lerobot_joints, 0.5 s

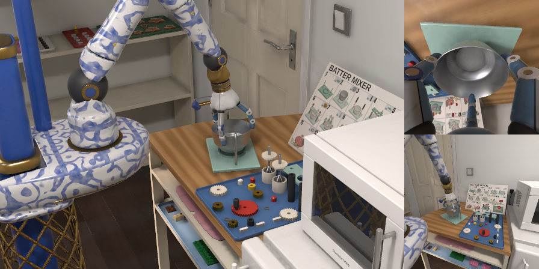R joints 7 29 6 121 -15 21 -32, 489 -22 890, 16 -4 -99, 71 70 9, 117, tips 0 -66 147, 55 32 147, -59 35 147. Torso joints 564. Base. Camera -266 -1564 1753, 35 82 -45, 91 -41 -4
{"j1.pos": 7.2, "j2.pos": 29.4, "j3.pos": 6.5, "j4.pos": 121.0, "j5.pos": -15.3, "j6.pos": 21.0, "j7.pos": -32.1, "grip.pos": 82, "thumb_x.pos": 0.0, "thumb_y.pos": -66.5, "thumb_z.pos": 146.9, "index_x.pos": 55.3, "index_y.pos": 32.5, "index_z.pos": 147.1, "middle_x.pos": -58.9, "middle_y.pos": 35.0, "middle_z.pos": 146.7, "t1.pos": 564.1, "forward.pos": 0.0, "left.pos": 0.0, "turn_left.pos": 0.0}

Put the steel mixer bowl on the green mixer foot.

{"j1.pos": 6.5, "j2.pos": 30.7, "j3.pos": 5.8, "j4.pos": 120.9, "j5.pos": -15.8, "j6.pos": 19.6, "j7.pos": -31.6, "grip.pos": 72, "thumb_x.pos": 0.0, "thumb_y.pos": -53.5, "thumb_z.pos": 147.9, "index_x.pos": 36.5, "index_y.pos": 23.2, "index_z.pos": 147.1, "middle_x.pos": -40.2, "middle_y.pos": 23.6, "middle_z.pos": 148.8, "t1.pos": 564.1, "forward.pos": 0.1, "left.pos": 0.2, "turn_left.pos": 0.0}
